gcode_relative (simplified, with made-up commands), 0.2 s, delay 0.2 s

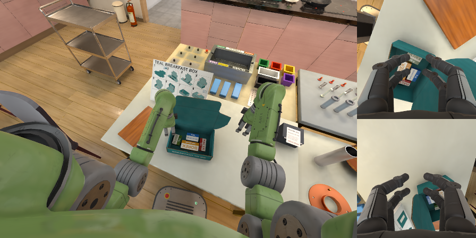R 512 -245 974, -8 4 -100, -94 33 9, 30, tips 18 -23 147, 18 23 146, -18 23 146, -18 -23 146. L 442 143 939, 0 -1 -100, 92 39 0, 32, tips 19 26 147, 18 -22 146, -18 -22 146, -18 22 146. Base. Camera 101 14 1620, 52 11 -85, 21 -98 0

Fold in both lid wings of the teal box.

T1 G91 G1 X12.6 Y5.2 Z5.6 A-0.2 B0.4 C6.2 S29.7
T2 G91 G1 X25.4 Y31.3 Z13.9 A-0.3 B1.2 C-5.1 S30.3
T2 M100 (thumb) -0.5 0.7 0.3
T2 M100 (index) 0.0 -3.5 0.5
T2 M100 (middle) 0.0 -3.5 0.5
T2 M100 (ring) 0.0 3.7 0.6
